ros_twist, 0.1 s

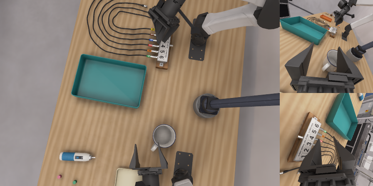R 225 -214 916, 39 57 -73, 52 52 68, 41. L 224 190 946, 22 -96 -17, -96 -24 14, 75. Camera 256 123 1628, 3 -16 -99, -99 -16 -1

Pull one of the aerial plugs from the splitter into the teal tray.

right_twist: {linear: {x: -0.003, y: 0.050, z: -0.032}, angular: {x: -0.95, y: -0.33, z: 0.64}}
right_gripper: {position: 0.035}
left_twist: {linear: {x: 0.000, y: 0.000, z: 0.000}, angular: {x: 0.00, y: 0.00, z: 0.00}}
left_gripper: {position: 0.075}
